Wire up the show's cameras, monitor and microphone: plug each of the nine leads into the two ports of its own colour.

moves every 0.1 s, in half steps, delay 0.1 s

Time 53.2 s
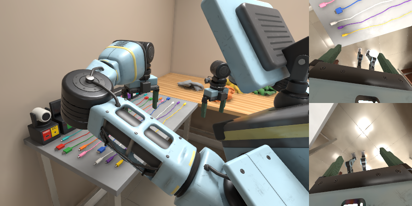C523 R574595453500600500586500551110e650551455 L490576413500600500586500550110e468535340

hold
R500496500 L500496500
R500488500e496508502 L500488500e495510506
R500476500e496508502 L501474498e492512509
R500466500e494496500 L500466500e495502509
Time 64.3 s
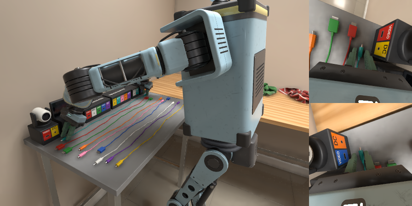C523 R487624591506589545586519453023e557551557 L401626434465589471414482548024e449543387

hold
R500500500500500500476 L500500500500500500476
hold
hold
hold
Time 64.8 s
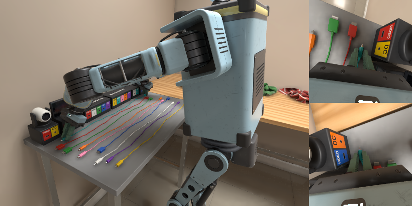C523 R487624591506589546586519453011e557551557 L401626434465589471414481548012e449543387

hold
hold
R504490498499498498500 L504490498500502500500
R509480496499496498500 L512476497500504500500
R514470491499486498500e529480528 L530458497500512500500
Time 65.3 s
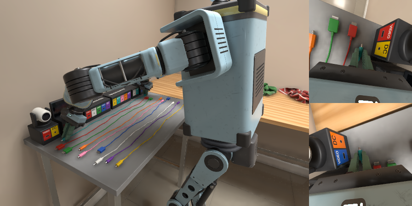C523 R488623591506589545587518453011e558550558 L401625434464589472415481549012e448542385

R517470485501476497500 L550450499497524499500
R518474483500470496500 L569446505495532498500
R518484483500468496500 L577450519495534498500e497472475
R517486483500466496500 L572462541495534498500
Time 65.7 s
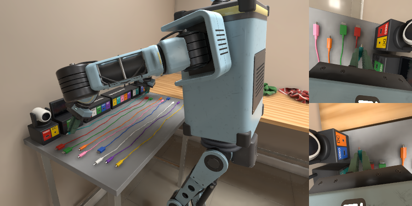C523 R491617588499589546594516470011e566546565 L413614435460589477425483564012e448536377

R517486483500464496500 L563478563495534498500
R516488482500464496500 L554490583495536498500
R514486482502464495500 L550494593495536498500e493504570
R514486482502464495500 L548498597495536498500e494502578
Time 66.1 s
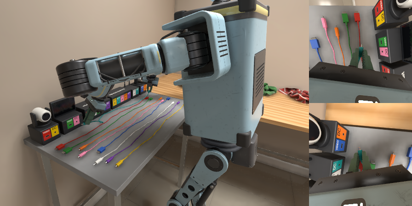C523 R495614584490588545599514496011e574544569 L426609449456588485445486582012e447537387

R516486482500466496500 L548500597495536498500e499504578
R516486482500466496500 L550498598496536497500e505506577
R516486482500464496500 L550496598497536499500e510504577
R516486482500464496500 L549498596497536499500e514504577
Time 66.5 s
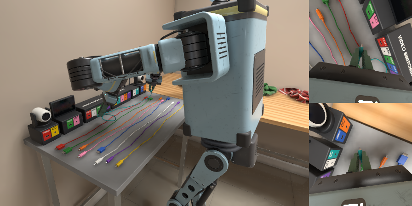C523 R498610580481588543597510522011e582541572 L437609470454589494468490594012e448538404

R516488482500466496500 L549500596495536498500e517504578
R503488483500466496500 L549498596496536497500e521500578
R491490486502464495500 L551498595497536499500e525500577
R481490487502464495500 L549496596497536499500e529498575
